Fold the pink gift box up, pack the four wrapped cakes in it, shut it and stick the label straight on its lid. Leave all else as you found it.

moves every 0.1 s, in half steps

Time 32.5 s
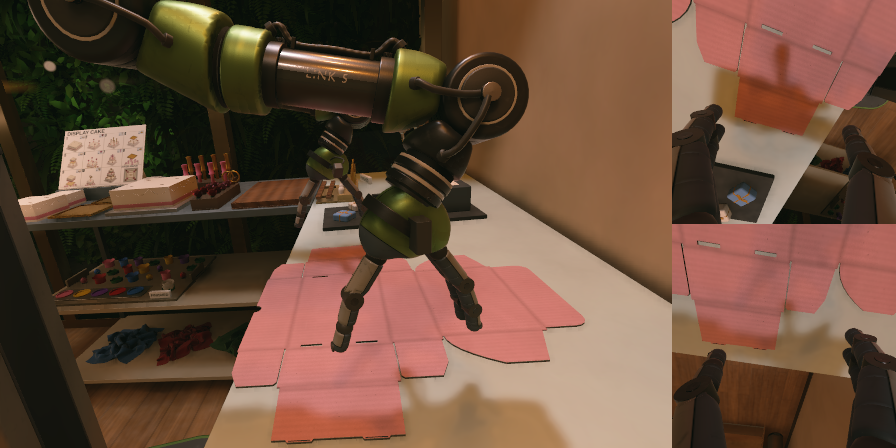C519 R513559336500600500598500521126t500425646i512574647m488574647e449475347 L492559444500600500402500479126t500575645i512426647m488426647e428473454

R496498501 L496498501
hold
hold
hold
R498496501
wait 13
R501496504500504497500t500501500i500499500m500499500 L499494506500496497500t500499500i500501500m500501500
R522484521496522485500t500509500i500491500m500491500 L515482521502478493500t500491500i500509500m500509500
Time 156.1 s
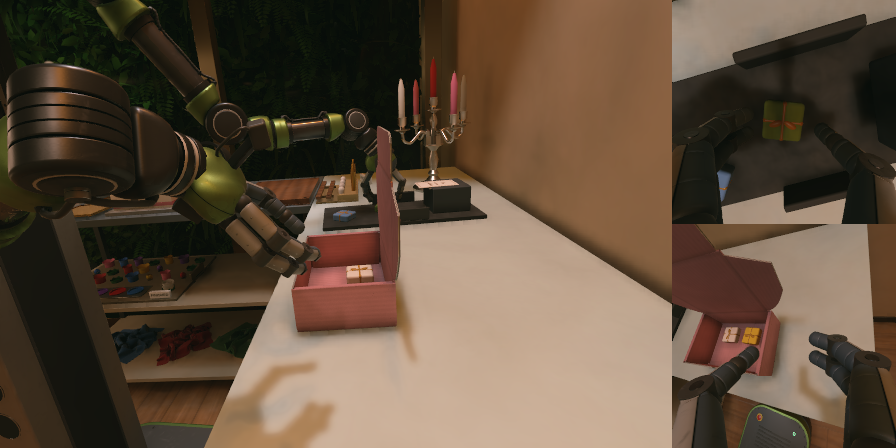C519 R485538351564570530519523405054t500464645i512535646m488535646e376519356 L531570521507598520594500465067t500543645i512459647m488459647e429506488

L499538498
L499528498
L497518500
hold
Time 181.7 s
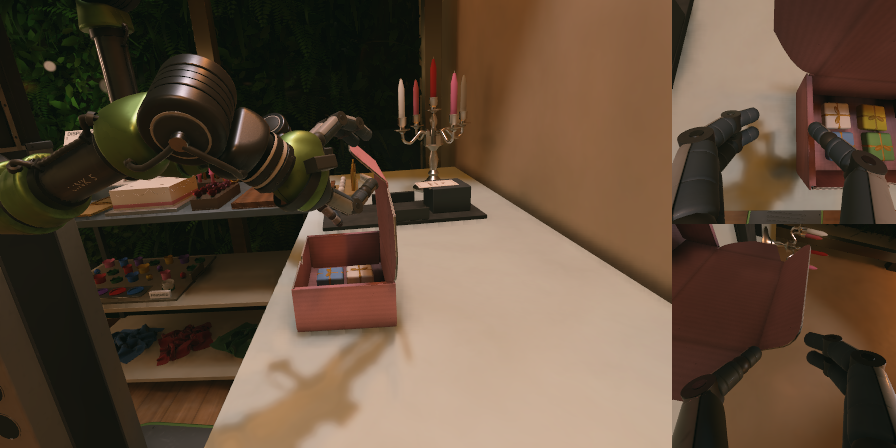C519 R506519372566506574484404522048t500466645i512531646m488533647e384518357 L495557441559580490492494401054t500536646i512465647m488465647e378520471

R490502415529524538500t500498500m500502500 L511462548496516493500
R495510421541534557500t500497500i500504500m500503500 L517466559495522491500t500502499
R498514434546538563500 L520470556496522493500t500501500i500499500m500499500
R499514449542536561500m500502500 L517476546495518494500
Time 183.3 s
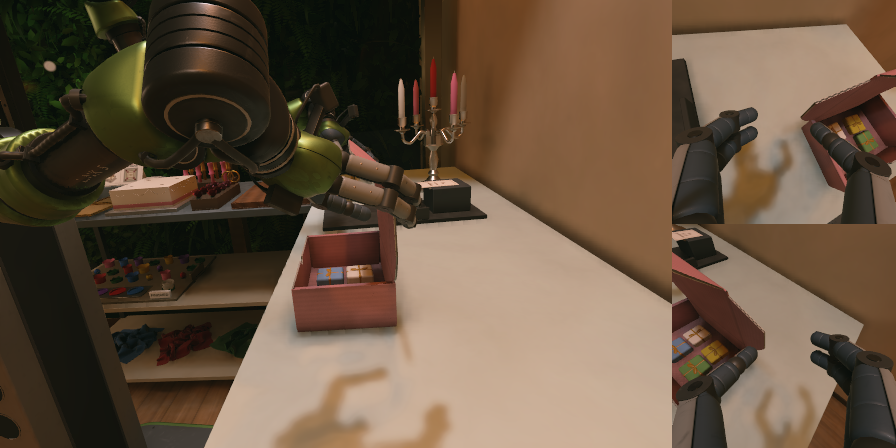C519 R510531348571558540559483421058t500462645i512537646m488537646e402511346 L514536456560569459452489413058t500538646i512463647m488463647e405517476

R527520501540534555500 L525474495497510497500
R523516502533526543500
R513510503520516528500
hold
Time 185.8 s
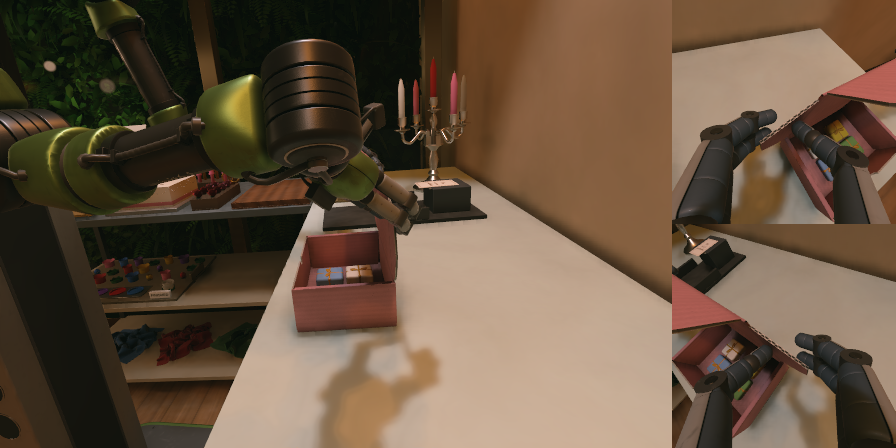C519 R514537366556565551562508422023t500479645i512519647m488520647e411508348 L514537437560564453444492418018t500517645i512484646m488479647e405517473

R481500502502522496500t500505500i500495500m500495500 L467504491498456494500i500504500
R478500505502526496500t500499500i500495500m500500499 L464504488496452493500i500504500
R475502507502534496500t500499500i500495500 L465506485495450491500i500504500
R472502510502540496500i500495500m500500499 L465506479495448491500i500504500
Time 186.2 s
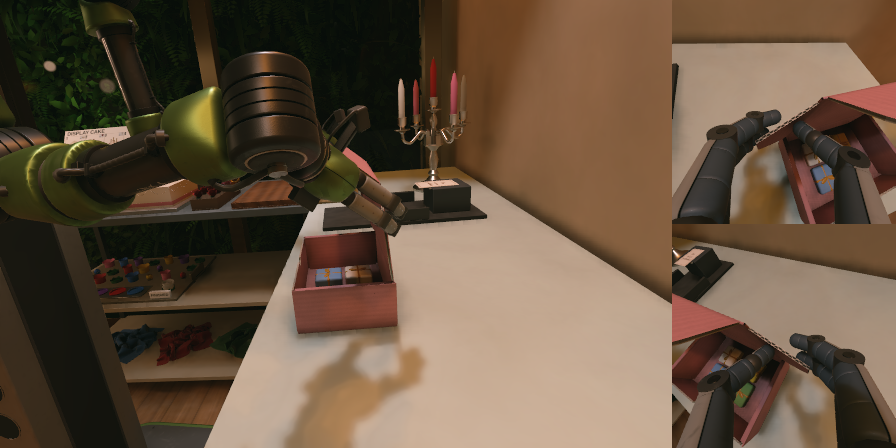C519 R511537366564564543550508414020t500480646i512514647m488521647e402512351 L509538436573561470467493406018t500519645i512489646m488477647e389520471

R470504514502546493500i500495500 L468508474495452491500i500504500m500502499
R468504518504548492500i500495500m500499500 L470506473494456492500i500505500
R468504521504548492500i500495500m500499500 L476506473494466492500i500505500m500502499
R468506524504548492500i500495500 L478506474495476491500t500497499i500501499m500505499
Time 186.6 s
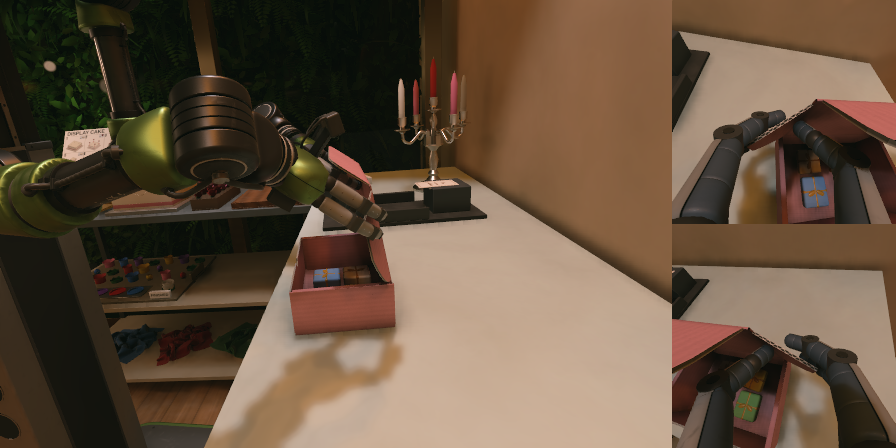C519 R507538368575561525525507404019t500480646i512509647m488525647e386518357 L505539432581558488492491401018t500519645i512494647m488474647e376520472

R472506528505546491500t500503499i500498499m500495499 L483506476497486490500t500492498i500503498m500510498
R474506532506542492500t500508497i500496497m500490497 L482508478498494488500t500488495i500506496m500514496
R479506531504532492500t500512495i500494496m500486496 L485508481498498488500t500490496i500508496
R480506526504522492500t500511495i500493496m500487496 L486508486500500490500t500493497i500509496m500512497
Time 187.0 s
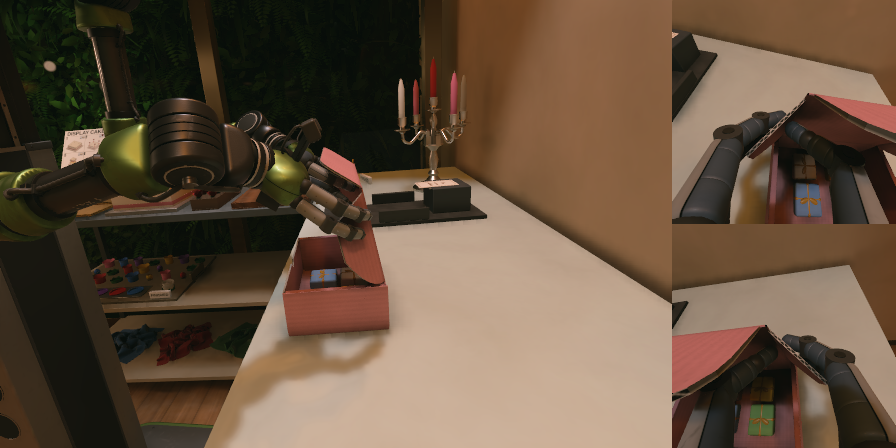C519 R503539372582557507502509400010t500487643i512507646m488522646e373520361 L502540429585552493498490401004t500508642i512495645m488480646e372520474

R482506525502510490500t500507497i500492497m500489497 Lm500509498
R483508524501504489500 Li500509497m500506499
R487508521501500489500t500501500m500492498 Li500510496
R490510519500498490500i500490496 Lt500497499i500512495
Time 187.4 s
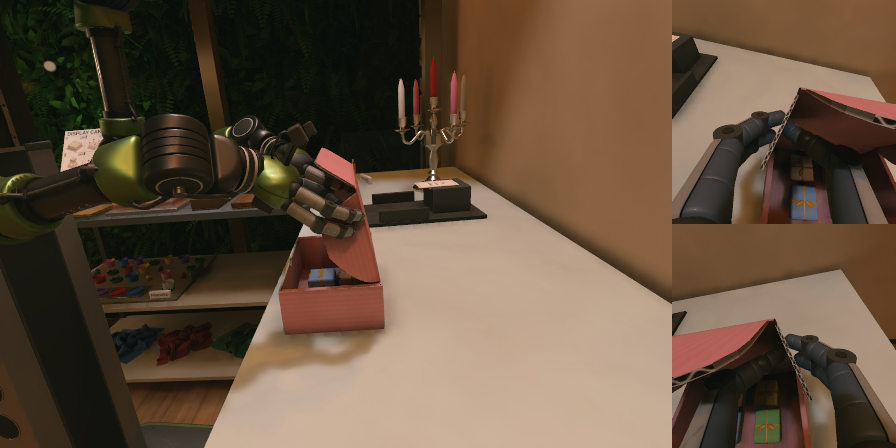C519 R501539374585552502497510401002t500494640i512509647m488516645e367520362 L501540428586550493498490401000t500507641i512494646m488485645e370519474

hold
R495508512
hold
hold
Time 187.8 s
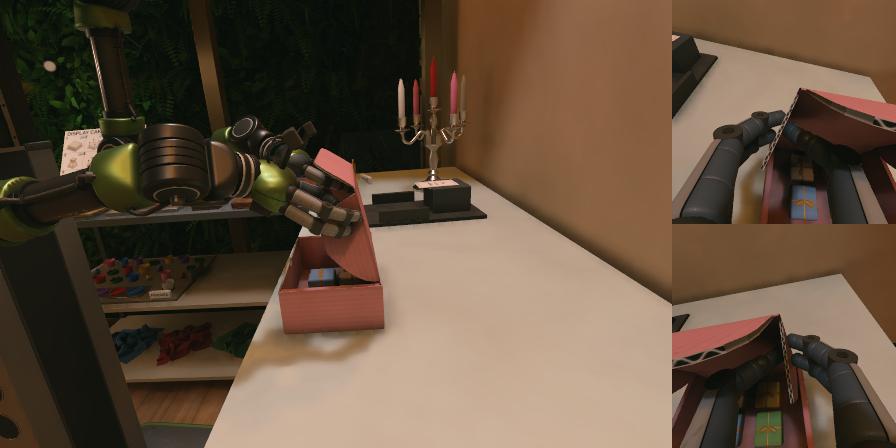C519 R500539375587549502497510401001t500494640i512510647m488514644e365520362 L501540428586550493498490401000t500506641i512494646m488485645e370519474

Lt500498500
hold
Li500513495
R497504505
R496502501500498503500 L502498499
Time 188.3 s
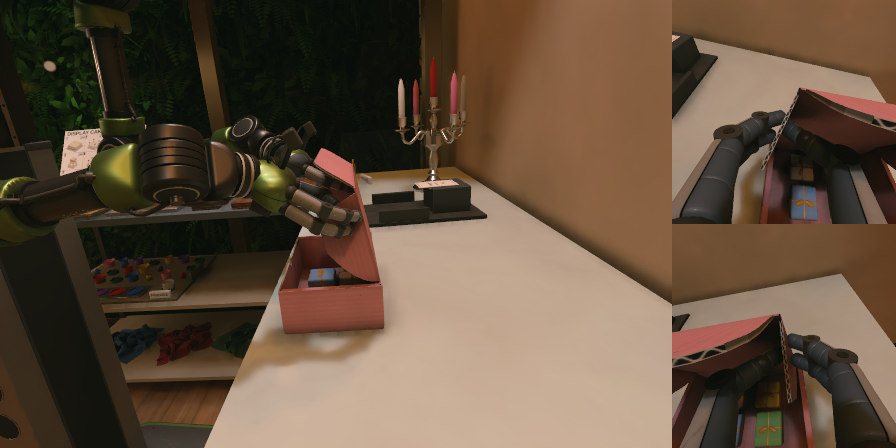C519 R500539375587549502497510401001t500493640i512510647m488514644e365520362 L501540429586550493498490401000t500506642i512494646m488485645e370519474

R495502497 L501496502500502503500t500499499i500507497m500502499
R495500491501500504500t500502500i500486495m500496499 L503494503t500499500i500500499m500499500
R497498490499500506500t500501501i500489496m500497500 L504494505501506504500t500501500i500498500
R498496488499498506500t500497503i500497498m500499501 L504492507501510504500t500503500i500497500m500498500
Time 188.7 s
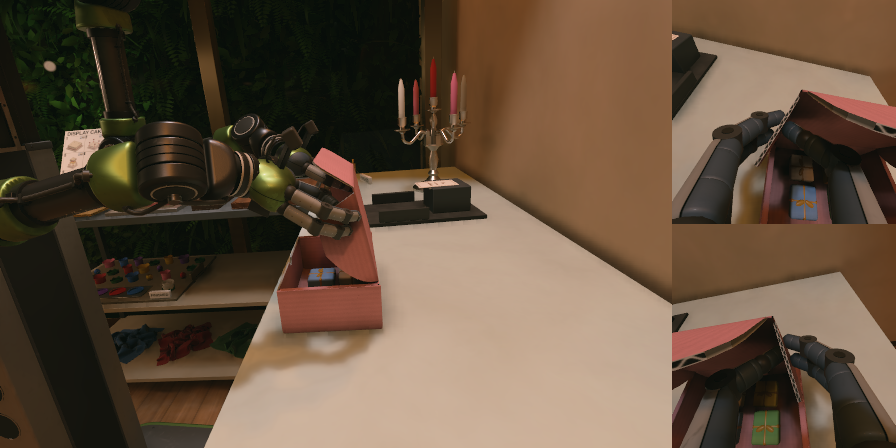C519 R500539373586551502497510401000t500493641i512506646m488513645e365520362 L501540429586551492497490401002t500507642i512492646m488482646e371520474

R500494490499494506500t500490504i500508500m500503502 L505492509504516505500t500502500i500499500m500501500
R502494490499490506500t500489503i500511500m500504501 L506492511505524506500t500502500i500499500m500500499
R505494488497484505500t500487502i500515501m500507501 L509492511505532506500t500508501i500489500m500494499
R507494484495476507500t500492501i500510501m500507500 L510494515505538506500t500511502i500488500m500492500
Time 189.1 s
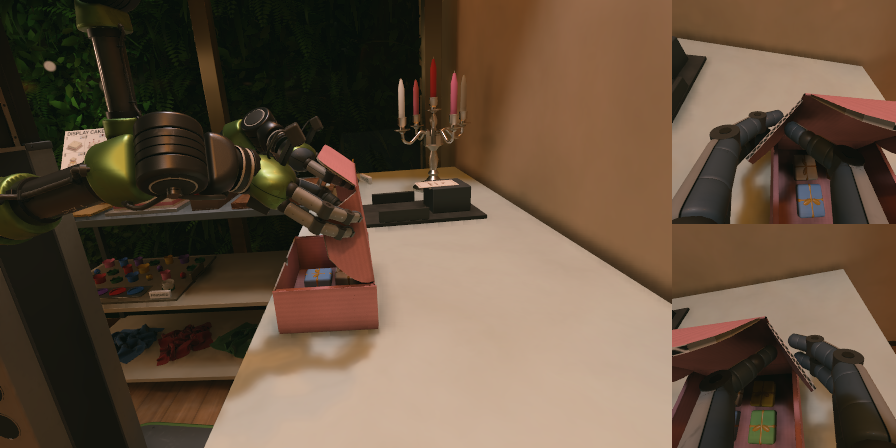C519 R500539372584554506501510400017t500482645i512515646m488518647e368520361 L502539431582554483485492401008t500510642i512490646m488480646e375520472

R508494481495466507500t500493500i500509500m500507500 L510494518507540505500t500512503i500487501m500490501
R505494478495458507500t500496500i500505500m500504500 L509494521507538505500t500510502i500491500
R504494476495462507500 L506494521505532506500m500498501
R499494477497474505500 L501496520t500504501i500497500m500502500
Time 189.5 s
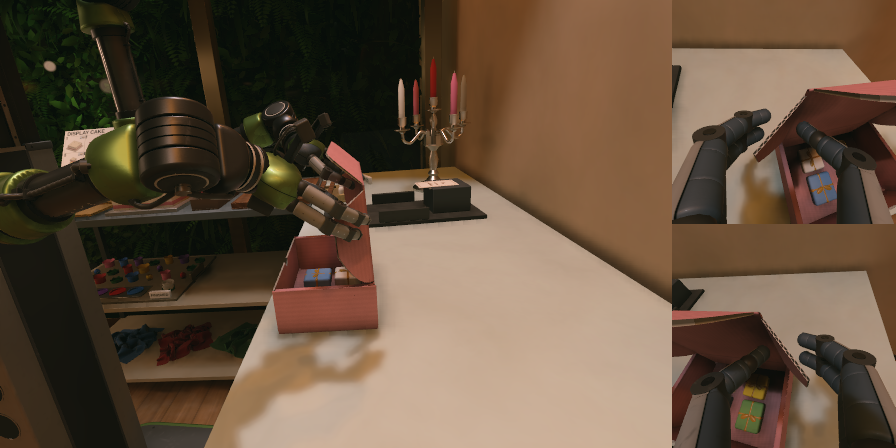C519 R501538369579557522522507403031t500476645i512523646m488524647e377519359 L504538433575557468464494407032t500523645i512477646m488471646e383520471

R495496481 L495496519501510504500m500505500
R489498486500496503500 L491498518
R488498489 L490498513500500503500t500501500
hold
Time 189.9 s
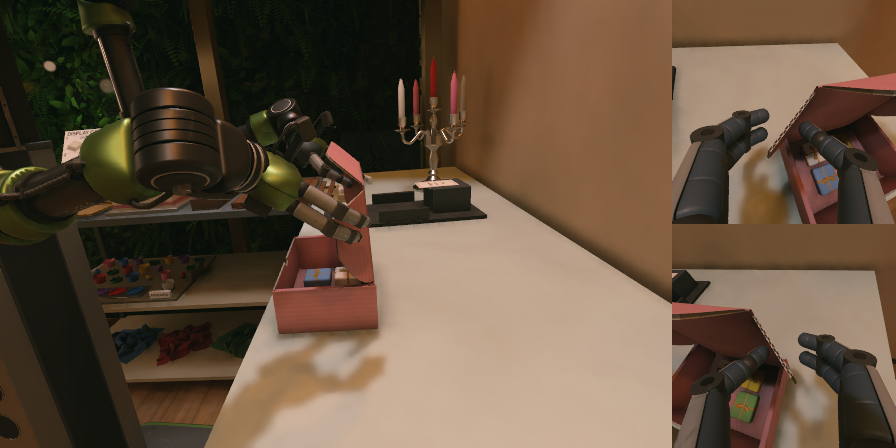C519 R500538366577559526527507404031t500475645i512524647m488524647e380519358 L503538436573559465460494408033t500525645i512476646m488475646e384520471

hold
hold
hold
R498498501500500503500t500502500i500498500m500498500 L498498501501500502500t500498500i500501500m500501500
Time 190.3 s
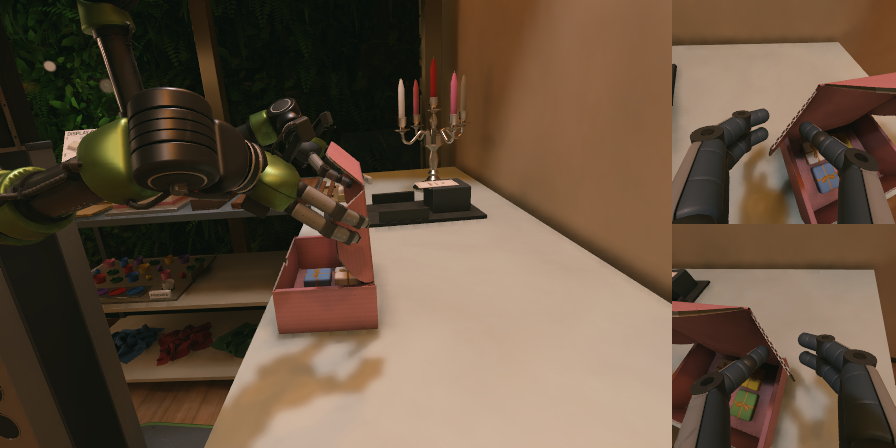C519 R500538366577559526527507404031t500475645i512524647m488524647e380519358 L503538436572559465461493408033t500526645i512476647m488476646e384520471

R497498503499500506500t500507499i500495499m500494499 L497496503501500504500t500493498i500505499m500505499
R495496504499500506500t500501500i500499500m500499500 L497496503501500507500t500495500i500505500m500505500
R495496504501500507500t500505499i500495499m500495499 L496496501501500507500t500496500
R495496504501500507500t500502500i500498500m500498500 L496498501499498506500t500497501i500504501m500504501
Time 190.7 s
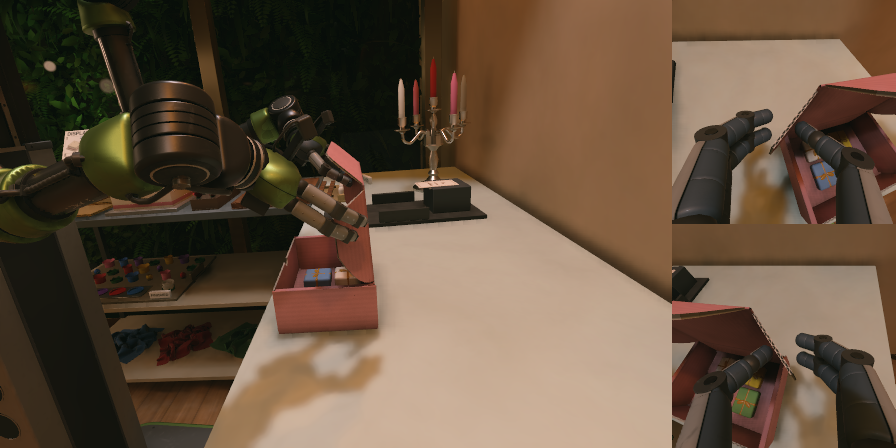C519 R500538366575561526526508404025t500479645i512521646m488521646e380519358 L503538437570562465461493408023t500520645i512480646m488480646e386520471

R495496504t500504500i500496500m500496500 L494498499501498504500t500496500i500504500m500504500
R494498505500504503500t500503501i500497501m500496501 L494498499500496503500t500496500i500505500m500505500
R492498506500508500500t500503501i500496501 L492498496498492501500t500496500i500505500m500505500
R491498508500512500500t500504500i500496500m500495500 L491498495498488501500t500496500i500505500m500505500
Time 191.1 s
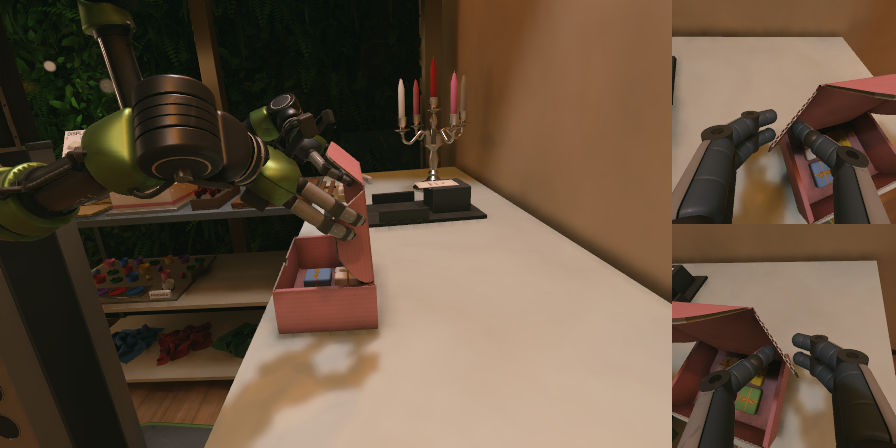C519 R499537367574563524525509403016t500483645i512517647m488516647e380519358 L503537436570563467463492407014t500516645i512485647m488485647e385520471

R491500508500516500500t500505500i500495500m500494500 L489500493500484500500t500496500i500505500m500505500
R488500510502520499500t500505500i500495500m500494500 L487500490499476498500t500496500i500505500m500500499
R487500513502526499500t500505500i500495500m500500499 L483502486499468498500t500501500i500505500m500499500
R484502515502528496500t500505500i500495500m500501499 L478504482497462497500i500505500
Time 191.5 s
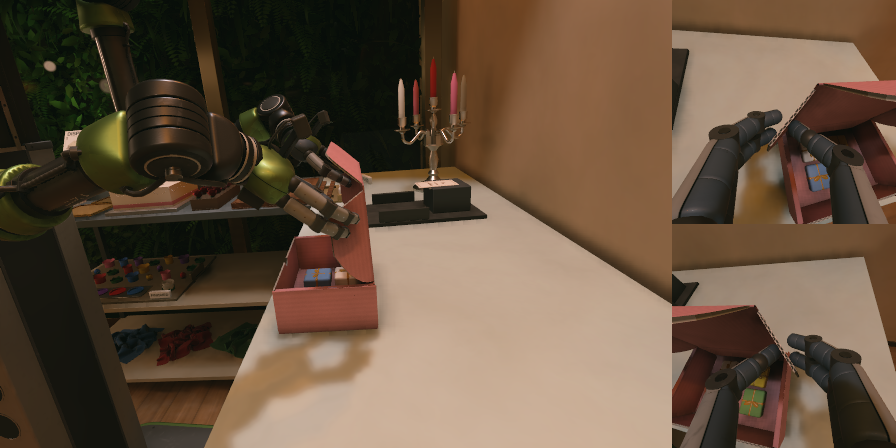C519 R498538368576563516514509401007t500488646i512511647m488513647e375520360 L501538435574563475475491403008t500513645i512490647m488485647e379520471

R484502518502528496500t500499500i500495500 L477502478497462497500i500505500
R482502520501524494500t500498500i500495500 L477502478498468494500t500495499i500503499m500504499
R484504521502520493500t500504499i500498499m500496499 L479502478496478493500t500488495i500507496m500510496
R484504521502514493500t500512496i500494497m500491497 L482504478498486491500t500482492i500511494m500515494
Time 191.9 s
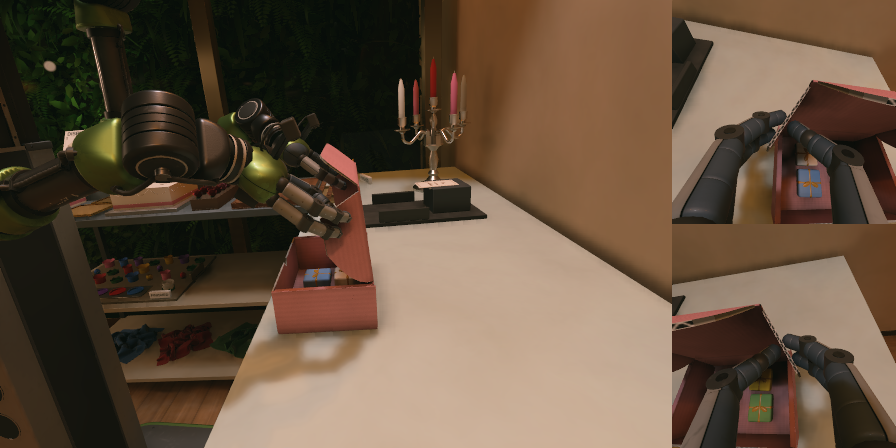C519 R496538371579561505499509400005t500489645i512507647m488515647e367520362 L498538432578561490494491401003t500510644i512495646m488486647e371520473

R487504521502508493500t500518492i500489494m500486495 L484504480498492491500i500510494m500514494
R485504520501504492500t500516491i500488493m500486494 L485504481498496491500t500490496i500509496m500511496
R488504517500502490500t500515492i500486493m500486495 L486504483498498491500t500490495i500511495m500511496
R490504516t500514493i500485493m500488495 L489504486499500493500t500489495i500512494m500511496
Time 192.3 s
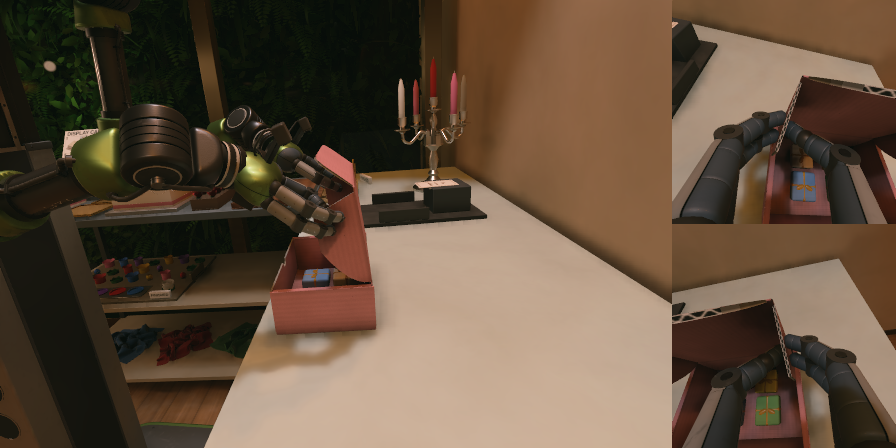C519 R494539374582557502496510401000t500495644i512508646m488511646e362520362 L496539429582557492498490401000t500507643i512494646m488489645e368519475

R491504515499500493500 L490504488499500493500
Ri500484493 Li500513494m500509497
R495502507
hold
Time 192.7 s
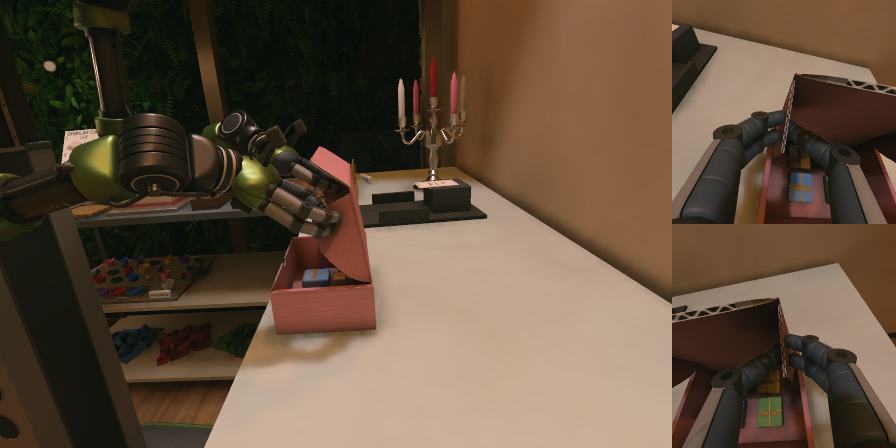C519 R493539375584554501495510401000t500494644i512508646m488510645e360520362 L494540428584554492498490401000t500507643i512494646m488491645e366519476

Ri500483492m500491496
hold
hold
R488506505500496490500t500513493i500486494m500492497 L489506496501502489500t500490495m500506498
R481512505499496477500t500512494i500487495m500493498 L479514494501504476500
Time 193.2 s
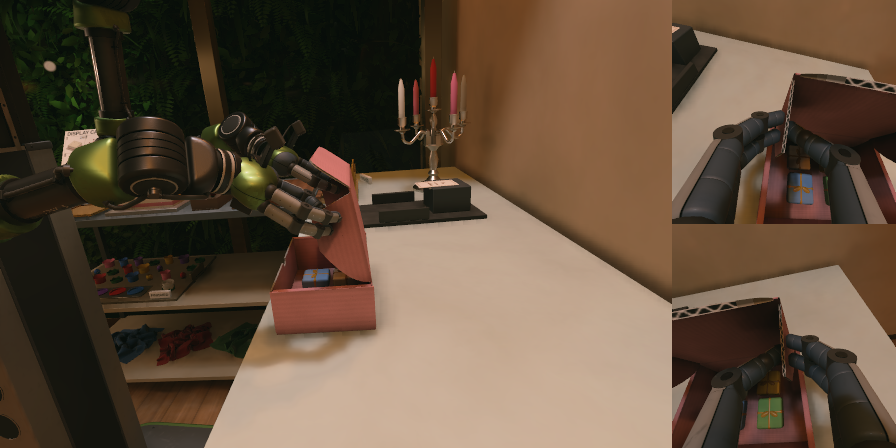C519 R493540375585552502496510401000t500494644i512509646m488510645e359520362 L494540427585552492497490401000t500507643i512493646m488491645e366519476

R468522505499496467500t500511495 L468522493499504464500t500491496i500512494m500504498
R461528503500496462500t500510495m500494498 L462528495497504461500t500492497i500512495m500503499
R462532500503494466500i500486494 L462532500495506468500
R465534498508490472500m500495498 L464534504491508476500i500513494m500502499
